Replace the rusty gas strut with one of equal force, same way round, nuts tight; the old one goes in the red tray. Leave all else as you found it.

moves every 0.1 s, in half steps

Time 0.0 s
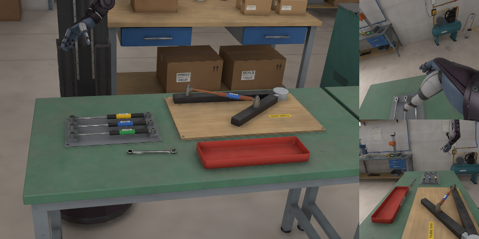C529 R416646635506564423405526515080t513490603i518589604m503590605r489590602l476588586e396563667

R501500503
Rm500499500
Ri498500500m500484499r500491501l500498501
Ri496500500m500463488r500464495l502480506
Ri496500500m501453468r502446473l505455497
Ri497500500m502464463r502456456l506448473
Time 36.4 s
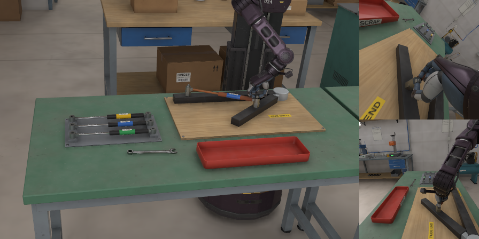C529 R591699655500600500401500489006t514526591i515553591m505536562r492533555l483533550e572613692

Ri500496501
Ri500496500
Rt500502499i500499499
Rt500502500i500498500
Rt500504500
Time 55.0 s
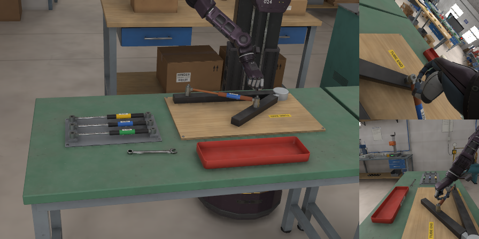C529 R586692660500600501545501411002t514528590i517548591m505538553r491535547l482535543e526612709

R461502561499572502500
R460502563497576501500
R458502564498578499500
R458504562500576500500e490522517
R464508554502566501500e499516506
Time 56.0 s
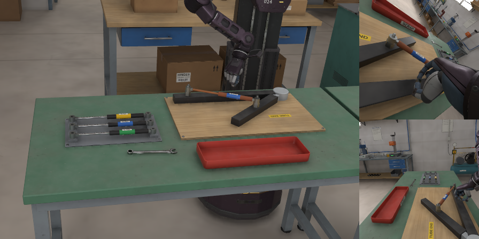C529 R571701683500600500452500412002t514528590i517548591m505538553r491535547l482535543e526618710

R497554507
R500536504
R501522503t502507497r500501499l500501500
R502510501t501503499i500496498
Rt500499500i500501500r500499500l500499500
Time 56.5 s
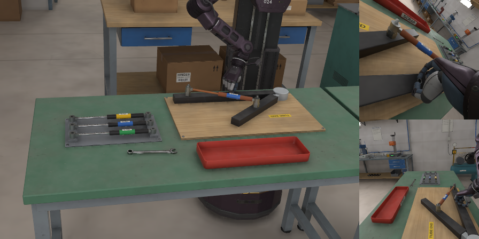C529 R570708684500600500451500413003t515527590i516548591m505538553r491536547l482535543e529623709

Rt499498500i500502500r500499500l500499500
Rt499496500i500504500
Rt499493501i499509500m500499503r500500501l500500501
Rm500499506r500499505l501499503
Rt500498500i498505500m500499506
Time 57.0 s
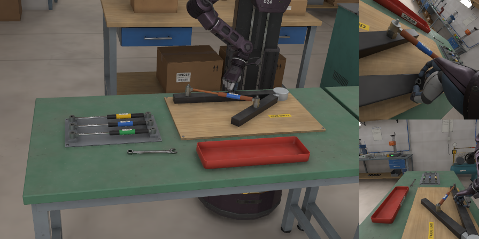C529 R570708684500600500451500413014t514520591i516557592m505537557r492534550l482534545e529623709

Rm500500505l501499505
Rm500500504r500500502
Rr500500502
hold
Rr500500502l500500501
Rl500500501
R502496501
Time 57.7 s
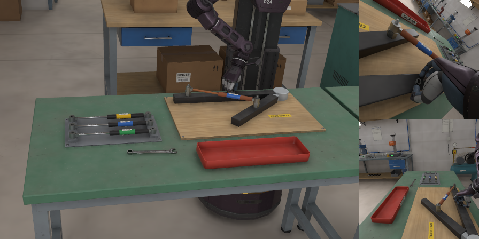C529 R570708684500600500451500413013t514521591i514558591m505536562r492534555l482533550e529623709

R502480501r500500501
R502460501
R498436499498502499500e484450497
R486422498500508500500t500501500i500499500e486424492
R452424489500526500500t501504499i501497499m500500499r500500499e473420505
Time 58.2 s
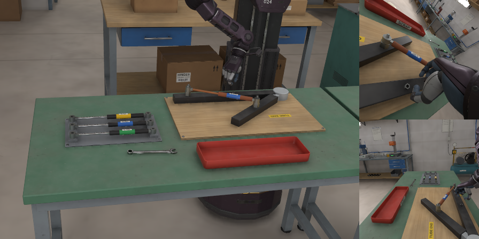C529 R568695683500600500448500415013t514521591i514557592m505536562r492534555l482533550e526614709

R418438482500542500500t500501500i500499500m500500501r500500501e460432526
R391462479500556500500t500503499i500497499m500500499r500500499
R381480477502560501500t500499500i499500500m500500501r500500501
R379490476501562503500
R384488476499560502500i500501501
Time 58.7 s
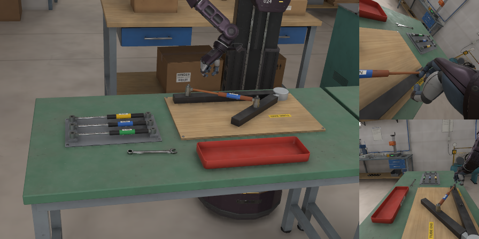C529 R540688677500600500414500449011t514523590i514556591m505536562r492534556l482533550e516604718

R397490480499554502500
R413492483499544502500
R436494486499532502500
R456494491500524500500
R477496496
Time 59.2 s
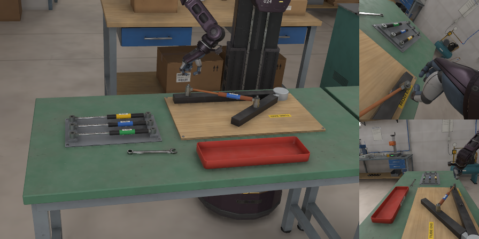C529 R522686673501600500402501478011t514522590i515556592m505536563r492534556l482533550e512603723

R494498499499504502500
hold
hold
R502516501500502500500
R502532501500506500500
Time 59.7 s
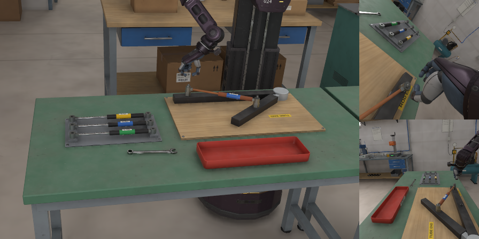C529 R522688673500600500402500480011t514522590i515556592m505536563r492534556l482533550e512604722

R502540501500508500500
R502538501500506500500e515512482
R502534501500504500500
R502528501
R502520501
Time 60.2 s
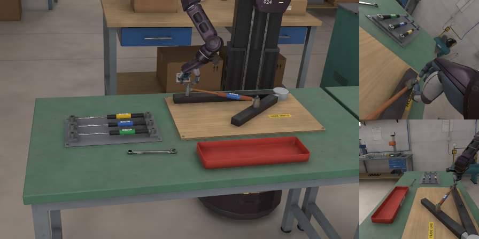C529 R522697673500600500401500484011t514522590i515556592m505536563r492534556l482533550e516608718

R502514501
R502508501
hold
hold
Rt500504501i500495500
hold
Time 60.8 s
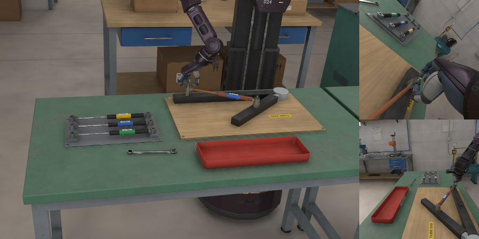C529 R522699673500600500401500484010t514523590i514556592m505536563r492534556l482533550e516609717

Rt500504500i500495500
Ri501495500
Rt500502500i500499500
hold
Rt501501499i501496498r500500499
Rt501507495i502489494m500500498r500500498l500500498
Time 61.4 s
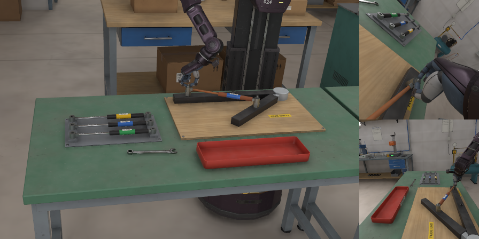C529 R522699673500600500401500484003t515527590i515550592m505536563r492534556l482533550e516609717

Rt502513492i503485490m500500497r500500497
Rt502514492i503485490l501500498
Rt502515492i504484490m500500497r500500498l501501498
Ri503484490m500500497r500500498
Rr500500498l500500498
Rt501514493i503485491m500500497r500500498l500500498
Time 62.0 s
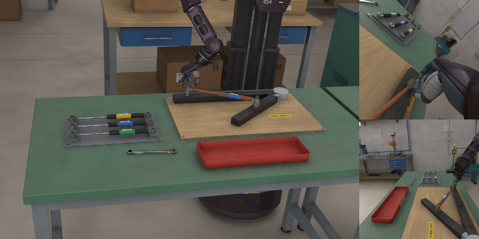C529 R522699673500600500401500484002t515528590i515549592m505536557r492534552l482534546e516609717

Rt501513493r500500498
Rt501512494i503486492m500500497r500500498l500500498
R502500501500478500500t501511494i502487492r500500498
R502500501500440500500t501510495i502488493m500501498r500501498l500501498e469500539
R502500501500408500500e447510573
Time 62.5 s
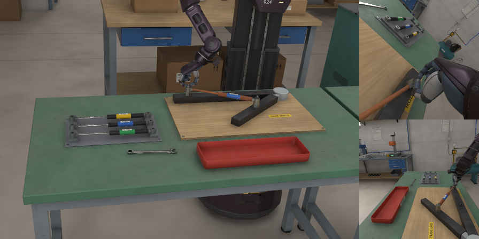C529 R521699673500600500406500467002t515528590i517549592m505537554r492534549l482534544e514609720

R502500501500396500500t501509495i501489493m500501499e447516583
R503500499500394500500t501509496r500501499e453512584
R503500499500394500500t501508496
R502500501500396500500t501509496e472500562
R502500501500400500500r499501499
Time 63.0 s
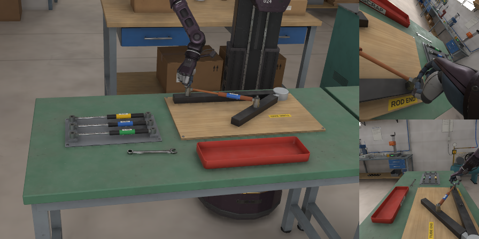C529 R521699672500600501466501406003t514528590i516549592m505538553r492535547l482535543e503610738

R501500503500416500500e488496527
R501500503498450499500
hold
R501500503
hold
Ri501489494
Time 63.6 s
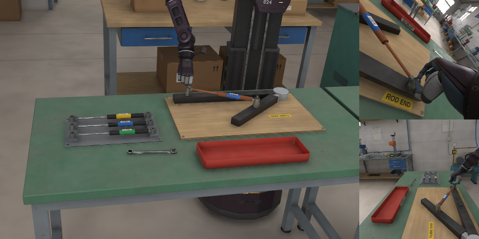C529 R522699672500600500505500400003t514528590i516549592m505538553r491536547l482535543e502610742

R501498503500504500500t501504499i500495498
R498498504500512500500t500499500i501500500
R498498504502544501500t500497500i500503500
R500498504502586501500t499495501i500505500
R503498503499616502500t499493501i499508499m500499503r500499502l500499502
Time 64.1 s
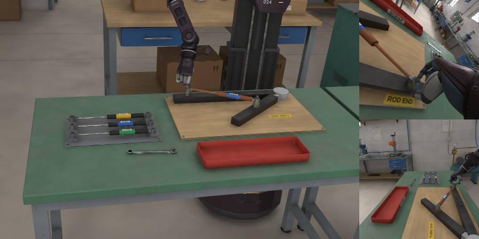C529 R521698673501600501476501403007t514525590i515552593m505538553r491536547l482535543e502611741

R504498502497626503500t500497500i499507499m500500505r500498505l500498505
R504500502499628502500i499503499m500500505r500500504l500499504
R505500502500628500500m500500505r500500502e547524425
R507502503502628501500m500499504r500500502l501500501e560498406
R508500501502628501500t500502500i500498500m500499504r500499504l501499503e576468390
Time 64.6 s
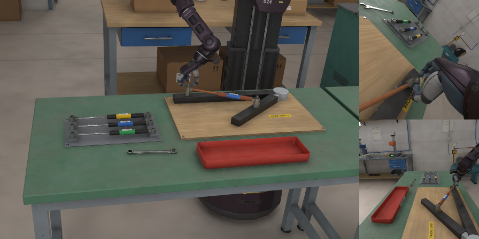C529 R522699674501600500403501476012t514522590i514558591m505537560r491535551l482533547e512616725

R503494497501628503500t500505500i500495500e579458398
R502492496501628503500t500504500e581466414
R503494497501592503500i500495500e556486449
R503494497499548502500t500497500i501495500
Ri501495500
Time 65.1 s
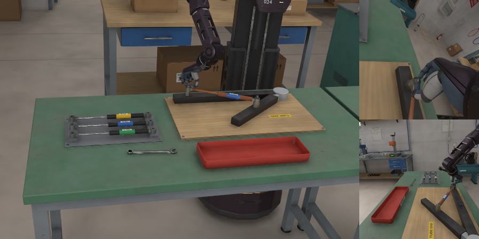C529 R522699673500600500418500557005t514526590i515551592m505536562r491534555l482532550e527611708

Rt500500499i500498499
Rt501505498i501497497m500500498r500500499l500501499
Rt501509497i501494496m500500497r500500497l501500498
Rl501500498
Rt501507498i501493497m500500497l501500498
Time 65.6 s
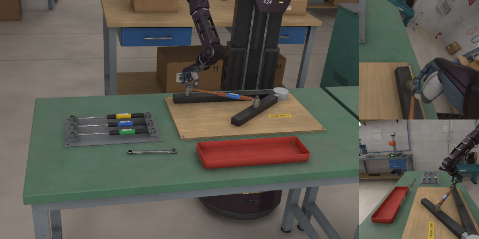C529 R522698673500600500419500558003t515527589i515549591m505536560r491534553l482532548e527611708

R503498499m500500497r500500498l501500498
Ri502492496r500500498
Rt501507498i502491496m500500497r500500498l500500498
Rr500500498l500500498
hold
